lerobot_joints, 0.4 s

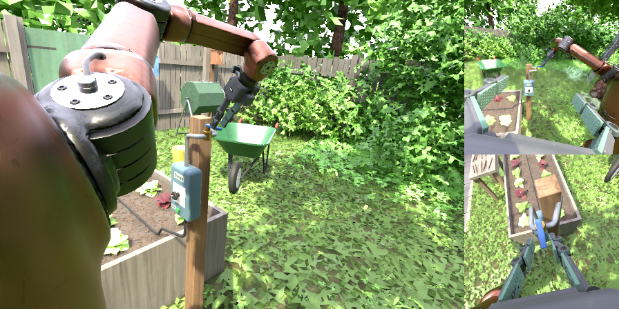R joints 116 52 110 71 -84 -89 83, 465 -769 1066, 59 0 -81, 0 -100 0, 36. L joints 75 51 -20 82 138 -78 126, 628 64 1278, -17 -97 -16, -96 20 -18, 138. Torso joints 328. Camera -201 -142 1258, 65 -69 -32, -70 -71 8
{"right_j1.pos": 116.5, "right_j2.pos": 51.9, "right_j3.pos": 109.6, "right_j4.pos": 70.8, "right_j5.pos": -84.1, "right_j6.pos": -88.7, "right_j7.pos": 83.0, "right_grip.pos": 26, "left_j1.pos": 75.3, "left_j2.pos": 51.1, "left_j3.pos": -19.6, "left_j4.pos": 81.8, "left_j5.pos": 138.3, "left_j6.pos": -78.0, "left_j7.pos": 126.4, "left_grip.pos": 100, "t1.pos": 327.9}

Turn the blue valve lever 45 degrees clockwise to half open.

{"right_j1.pos": 114.7, "right_j2.pos": 51.1, "right_j3.pos": 111.4, "right_j4.pos": 70.9, "right_j5.pos": -82.8, "right_j6.pos": -87.1, "right_j7.pos": 83.2, "right_grip.pos": 26, "left_j1.pos": 75.3, "left_j2.pos": 51.2, "left_j3.pos": -19.6, "left_j4.pos": 81.9, "left_j5.pos": 138.3, "left_j6.pos": -78.0, "left_j7.pos": 126.4, "left_grip.pos": 100, "t1.pos": 327.8}
